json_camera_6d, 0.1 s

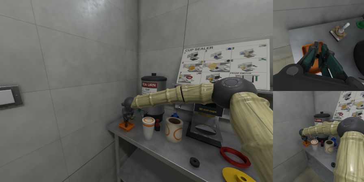R -91 237 776, -21 67 71, 93 -8 35, 11. Base. Camera 477, 0 -98 -22
{"arm": {"position": [-0.091, 0.237, 0.776], "rotation": [-0.292, -0.740, 0.606, 0.932, -0.078, 0.353], "gripper": 0.011}, "base": [0.000, 0.000, 0.000]}

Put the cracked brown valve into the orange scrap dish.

{"arm": {"position": [-0.091, 0.237, 0.776], "rotation": [-0.292, -0.740, 0.606, 0.932, -0.079, 0.353], "gripper": 0.034}, "base": [0.000, 0.000, 0.000]}
